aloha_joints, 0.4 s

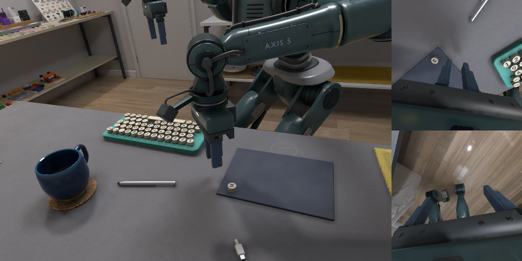R joints 108 46 -88 116 -72 98 -109, 382 -166 186, 0 0 -100, 0 -100 0, 110. L joints 102 67 -108 92 95 -83 16, 466 403 55, 0 -1 -100, -13 -99 1, 23. Torso joints 250. Base. Camera 647 794 385, -30 -80 -52, -91 41 -10
[1.786, 1.172, -1.893, 1.608, 1.659, -1.442, 0.282, 0.21, 1.880, 0.811, -1.530, 2.020, -1.261, 1.713, -1.904, 1.00, 0.250, 0.000, 0.000, 0.000]

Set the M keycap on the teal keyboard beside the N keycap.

[1.783, 1.243, -1.935, 1.538, 1.649, -1.407, 0.113, 0.21, 1.878, 0.811, -1.531, 2.022, -1.264, 1.711, -1.903, 1.00, 0.252, 0.000, 0.000, 0.000]
